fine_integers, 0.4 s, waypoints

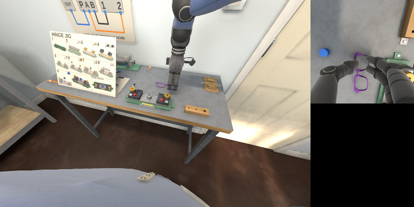R 611 113 49, 0 0 -100, -99 -16 0, 20, tips 0 -21 177, 15 21 179, -15 22 178. Base. Camera 128 27 426, 61 25 -75, 38 -93 0
61142,11343,4862,-23876,20388,10,2016,0,-2134,17687,1517,2080,17872,-1517,2184,17771,0,0,0

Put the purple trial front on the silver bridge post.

61017,11494,7922,-23892,20404,25,554,0,-1643,17527,1517,1605,17744,-1517,1861,17655,2,1,-2
